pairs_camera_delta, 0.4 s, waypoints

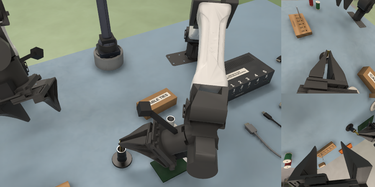R -225 42 643, 32 86 40, 95 -31 -10, 75. L -38 111 643, -82 34 46, 12 -68 72, 8. Camera 594, 1 -73 -69

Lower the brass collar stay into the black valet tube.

L: position x=+0 y=+5 z=+4 rotation rx=-0.2 ry=-0.2 rz=+0.2 grip=-5
